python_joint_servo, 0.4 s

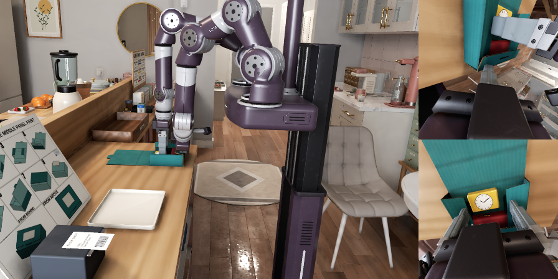R joints -2 56 10 114 33 -1 -32, 384 -180 51, 1 -1 -100, 2 -100 1, 94. L joints -31 29 76 72 121 44 -88, 298 -110 65, 3 -71 -70, 0 -70 71, 0. Torso joints 901. Base. Camera 216 1204 498, -1 -96 -28, -100 0 4
right.servo_j([-0.031, 0.981, 0.174, 1.996, 0.569, -0.017, -0.561])
right.gripper.move(0.094)
left.servo_j([-0.546, 0.499, 1.331, 1.255, 2.112, 0.765, -1.529])
left.gripper.move(0.000)
torso.move(0.901)
base.move(0.000, 0.000, 0.000)

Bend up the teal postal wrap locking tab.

right.servo_j([-0.033, 1.066, -0.182, 2.192, 0.052, 0.071, -0.110])
left.servo_j([-0.551, 0.517, 1.324, 1.246, 2.109, 0.753, -1.517])
